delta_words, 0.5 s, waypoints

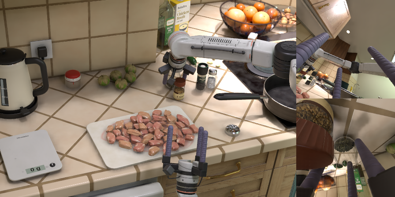R 157 1062 1720, -2 88 47, -84 24 -48, 70. L 180 923 1189, 5 -85 53, 47 -44 -76, 116. Camera 1102, 3 56 83, 100 -5 0

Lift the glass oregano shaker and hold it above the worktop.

R up 6 tipaway 0 close 10 L right 0
